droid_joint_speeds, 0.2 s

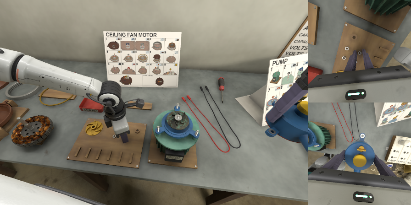R joints 100 56 -84 102 -81 102 -141, 450 -286 261, 0 0 -100, 15 -99 0, 108. L joints 96 46 -125 113 -99 60 17, 392 219 20, 0 0 -100, -78 -62 0, 23. Torso joints 373. Base. Head 15 48. Camera 147 20 561, 65 18 -74, 26 -97 0

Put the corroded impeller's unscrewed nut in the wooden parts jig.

[0.00, 0.00, 0.00, 0.00, 0.00, 0.00, 0.00, 0.24, 0.00, 0.00, 0.00, 0.00, 0.00, 0.00, 0.00, 0.82, 0.000, 0.000, 0.000, 0.00, 0.00, 0.00]
